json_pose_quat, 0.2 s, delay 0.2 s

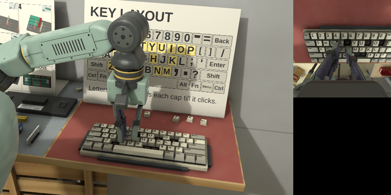R 480 -313 46, 0 0 -100, -21 -98 0, 17. Camera -89 -306 474, 86 -7 -50, -6 -100 4
{"arm": {"position": [0.480, -0.313, 0.046], "rotation": [0.001, 0.995, -0.104, -0.001], "gripper": 0.017}}

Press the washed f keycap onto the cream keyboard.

{"arm": {"position": [0.480, -0.313, 0.049], "gripper": 0.029}}
